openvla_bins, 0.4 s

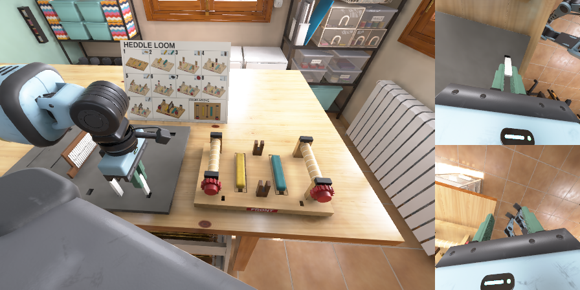R 479 153 311, -1 71 70, 45 63 -63, 60. L -192 86 453, 0 71 70, -6 70 -71, 13. Base. Head 24 45. Camera 472, 0 -71 -71

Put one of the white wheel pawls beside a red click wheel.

128 128 128 128 128 128 139 176 84 79 128 128 128 1 128 128 128 128 128
